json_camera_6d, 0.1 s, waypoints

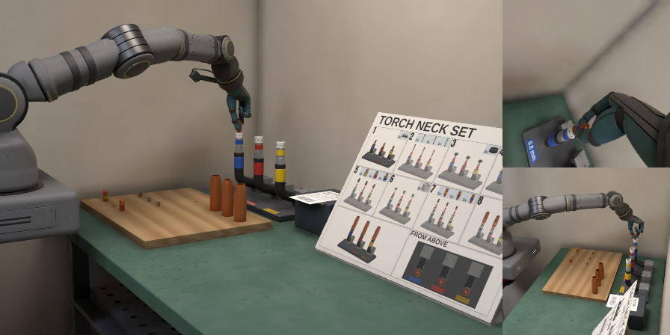R -32 -108 1697, -1 98 18, 56 -14 82, 1, tips 10 29 105, 15 47 106, 6 38 58. Base. Camera 396, 1 -98 -18
{"arm": {"position": [-0.032, -0.108, 1.697], "rotation": [-0.830, -0.108, 0.548, 0.558, -0.145, 0.817], "gripper": 0.001, "thumb": [0.010, 0.029, 0.105], "index": [0.015, 0.047, 0.106], "middle": [0.006, 0.038, 0.058]}, "base": [0.000, 0.000, 0.000]}

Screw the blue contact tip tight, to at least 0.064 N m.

{"arm": {"position": [-0.031, -0.107, 1.697], "rotation": [-0.834, -0.107, 0.541, 0.551, -0.151, 0.821], "gripper": 0.000, "thumb": [0.017, 0.042, 0.099], "index": [0.016, 0.037, 0.102], "middle": [0.006, 0.038, 0.057]}, "base": [0.000, 0.000, 0.000]}
